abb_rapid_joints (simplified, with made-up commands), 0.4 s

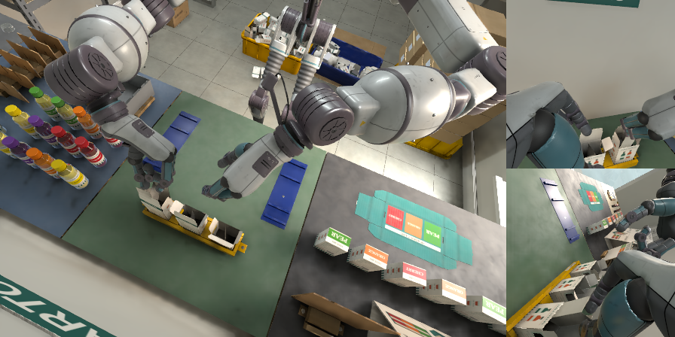R joints 90 26 -46 69 84 -72 -86, 935 -91 173, 51 10 -86, -22 98 -2, 3, tips 22 41 153, 24 75 155, 9 54 93. L joints 109 42 -82 92 71 -46 68, 873 45 236, 0 -57 -82, -100 -1 1, 30, tips 22 -23 153, 22 -93 154, 9 -54 93. Torso joints 450. Base. Camera 1068 157 711, -46 -9 -88, -41 91 12
T_ROB_R: MoveAbsJ [89.8,25.7,-45.8,69.0,83.7,-71.9,-85.6], v10, fine, tool0;
T_ROB_R: g_MoveTo 3.0;
T_ROB_R: Set_thumb [21.7,41.1,153.1];
T_ROB_R: Set_index [23.7,74.9,155.1];
T_ROB_R: Set_middle [8.8,54.2,93.0];
T_ROB_L: MoveAbsJ [108.5,41.8,-82.1,92.4,70.6,-45.9,67.9], v10, fine, tool0;
T_ROB_L: g_MoveTo 30.3;
T_ROB_L: Set_thumb [21.5,-23.0,152.7];
T_ROB_L: Set_index [21.6,-92.8,154.5];
T_ROB_L: Set_middle [8.9,-54.4,93.0];
Set_torso [450.3];
Set_base [0.0,0.0,0.0];

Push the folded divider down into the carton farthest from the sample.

T_ROB_R: g_MoveTo 0.0;
T_ROB_R: Set_thumb [21.3,47.1,153.2];
T_ROB_R: Set_index [24.9,67.2,155.2];
T_ROB_R: Set_middle [8.8,54.3,93.2];
T_ROB_L: g_MoveTo 30.5;
T_ROB_L: Set_thumb [21.7,-22.9,152.7];
T_ROB_L: Set_index [21.4,-92.7,154.5];
T_ROB_L: Set_middle [8.9,-54.7,92.6];
